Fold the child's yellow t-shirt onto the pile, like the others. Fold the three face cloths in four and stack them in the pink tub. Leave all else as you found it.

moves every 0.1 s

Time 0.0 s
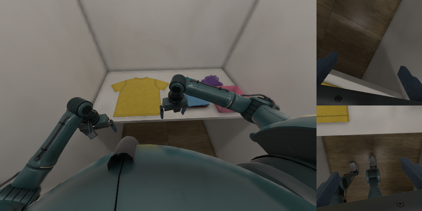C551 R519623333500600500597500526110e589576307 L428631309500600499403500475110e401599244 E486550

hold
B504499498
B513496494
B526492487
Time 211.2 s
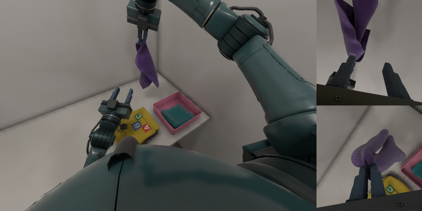C551 R480547377479593531597524494007e552525326 L462580338516487598401500516051e434615218 E486550

R499500500
hold
hold
hold
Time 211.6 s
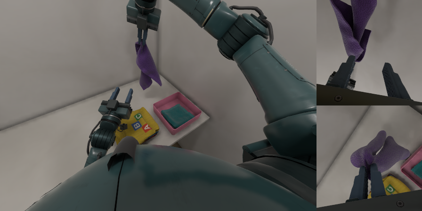C551 R480547377479593531597524494007e552525326 L462580338516487598401500516051e434615218 E486550

hold
hold
hold
hold
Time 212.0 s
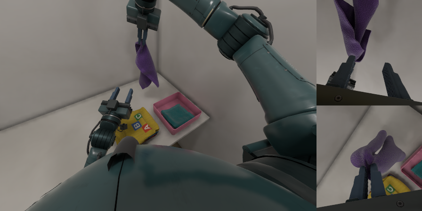C551 R480547377479593531597524494007e552525326 L462580338516487598401500516051e434615218 E486550

hold
hold
hold
hold
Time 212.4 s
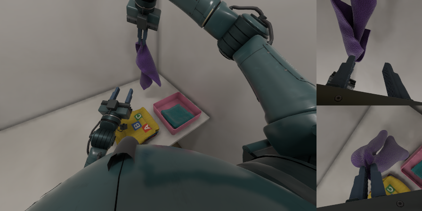C551 R480547377479593531597524494007e552525326 L462580338516487598401500516051e434615218 E486550

hold
hold
hold
hold
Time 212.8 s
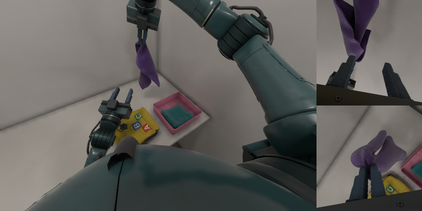C551 R480547377479593531597524494007e552525326 L462580338516487598401500516051e434615218 E486550

hold
hold
hold
hold
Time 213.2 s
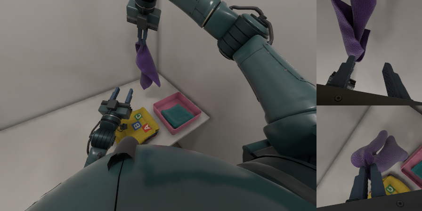C551 R480547377479593531597524494007e552525326 L462580338516487598401500516051e434615218 E486550

hold
hold
hold
hold
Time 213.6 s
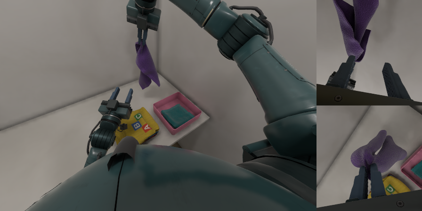C551 R480547377479593531597524494007e552525326 L462580338516487598401500516051e434615218 E486550

hold
hold
hold
hold
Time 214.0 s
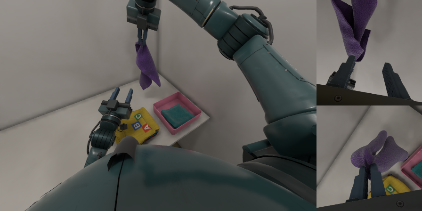C551 R480547377479593531597524494007e552525326 L462580338516487598401500516051e434615218 E486550

hold
hold
hold
hold
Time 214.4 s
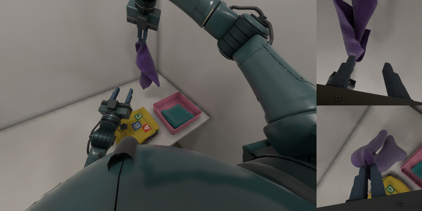C551 R480547377479593531597524494007e552525326 L462580338516487598401500516051e434615218 E486550

hold
hold
hold
hold
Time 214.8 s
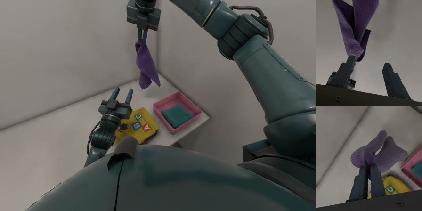C551 R480547377479593531597524494007e552525326 L462580338516487598401500516051e434615218 E486550

hold
hold
hold
hold
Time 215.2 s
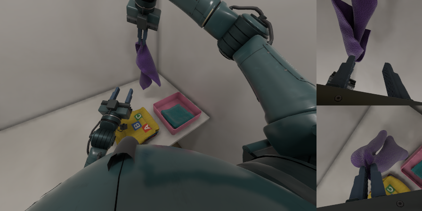C551 R480547377479593531597524494007e552525326 L462580338516487598401500516051e434615218 E486550

hold
hold
hold
hold
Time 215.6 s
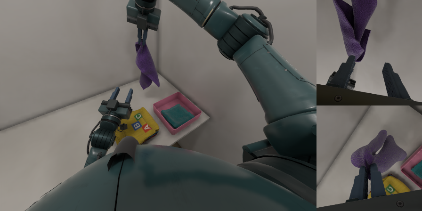C551 R480547377479593531597524494007e552525326 L462580338516487598401500516051e434615218 E486550

B499500505
B499501516
B498502532
B498503546
